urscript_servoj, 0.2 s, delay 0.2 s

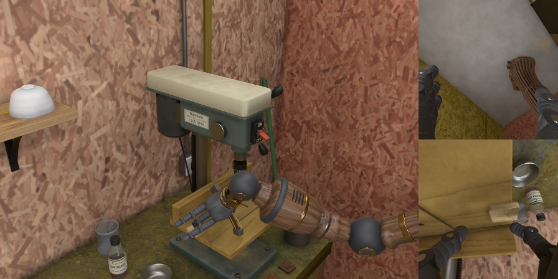R joints 40 26 75 -4 -87 -51, 706 -554 257, 39 -48 -79, 78 62 0, 57, tips 0 -37 145, 23 102 130, 0 38 147, -23 102 130. L joints -5 138 62 -44 105 -109, 426 602 682, 0 0 -100, 0 -100 0, 126, tips 0 76 145, 23 -74 147, 0 -74 147, -23 -74 147. Torso joints 930. Camera 726 415 975, -2 -90 -43, -100 2 0
servoj([0.6957, 0.4476, 1.3159, -0.0658, -1.5265, -0.8911]) # right
rq_move(139) # right
set_thumb([0.000, -0.037, 0.145]) # right
set_index([0.023, 0.102, 0.130]) # right
set_middle([0.000, 0.038, 0.147]) # right
set_ring([-0.023, 0.102, 0.130]) # right
servoj([-0.0913, 2.4071, 1.0888, -0.7638, 1.8360, -1.8992]) # left
rq_move(0) # left
set_thumb([0.000, 0.076, 0.145]) # left
set_index([0.023, -0.074, 0.147]) # left
set_middle([0.000, -0.074, 0.147]) # left
set_ring([-0.023, -0.074, 0.147]) # left
set_torso([0.930])

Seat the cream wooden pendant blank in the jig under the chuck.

servoj([0.6768, 0.4198, 1.3649, -0.0870, -1.5561, -0.8883]) # right
rq_move(140) # right
set_thumb([0.000, -0.038, 0.145]) # right
set_index([0.023, 0.103, 0.129]) # right
set_middle([0.000, 0.036, 0.147]) # right
set_ring([-0.023, 0.103, 0.129]) # right
servoj([-0.0928, 2.4046, 1.0852, -0.7660, 1.8369, -1.9001]) # left
